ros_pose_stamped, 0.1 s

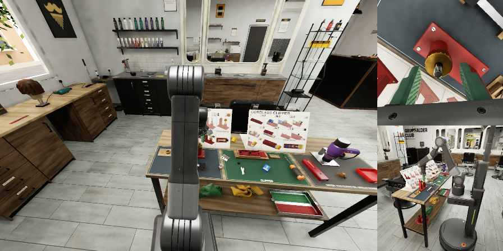R 542 -130 971, 1 0 -100, -57 83 0, 52. Base. Camera -80 -8 1551, 82 -7 -57, -8 -100 0
pose: {position: {x: 0.5422, y: -0.1303, z: 0.9705}, orientation: {x: -0.296, y: 0.955, z: 0.000, w: 0.003}}
gripper: {position: 0.0523}
base: {forward: 0.0000, left: 0.0000, turn_left: 0.000}

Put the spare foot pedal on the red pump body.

pose: {position: {x: 0.5284, y: -0.1211, z: 1.0055}, orientation: {x: -0.344, y: 0.939, z: 0.000, w: 0.003}}
gripper: {position: 0.0343}
